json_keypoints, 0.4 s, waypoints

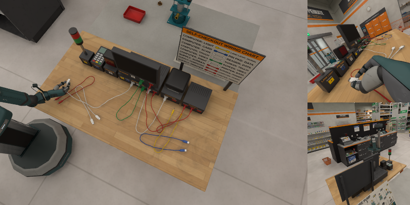R 349 531 917, -11 93 -34, 99 12 0, 4, tips 17 34 124, 16 60 125, 7 45 63. Base. Camera 1132 275 2088, -15 31 -94, 90 44 0
{"arm": {"points": [361.7, 418.8, 958.4, 336.6, 529.4, 917.4, 360.5, 532.2, 917.5], "thumb": [16.5, 33.6, 124.2], "index": [15.7, 60.5, 124.8], "middle": [6.9, 44.8, 63.3]}, "base": [0.0, 0.0, 0.000]}

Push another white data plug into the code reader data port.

{"arm": {"points": [362.2, 418.9, 958.1, 339.1, 529.8, 917.2, 359.0, 532.1, 917.2], "thumb": [17.1, 39.5, 122.8], "index": [16.6, 54.7, 123.0], "middle": [6.8, 45.0, 63.1]}, "base": [-32.0, 0.0, -0.001]}
